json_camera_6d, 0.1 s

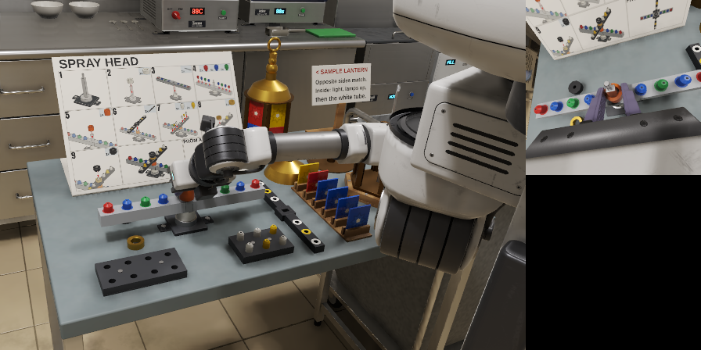R -148 26 1014, -39 29 87, 89 -13 44, 28. Base. Camera 590, 9 -88 -46
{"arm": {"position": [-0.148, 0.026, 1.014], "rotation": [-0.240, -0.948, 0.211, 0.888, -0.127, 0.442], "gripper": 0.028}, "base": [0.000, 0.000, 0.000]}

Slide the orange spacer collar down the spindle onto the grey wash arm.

{"arm": {"position": [-0.148, 0.026, 1.015], "rotation": [-0.246, -0.946, 0.213, 0.889, -0.132, 0.439], "gripper": 0.044}, "base": [0.000, 0.000, 0.000]}
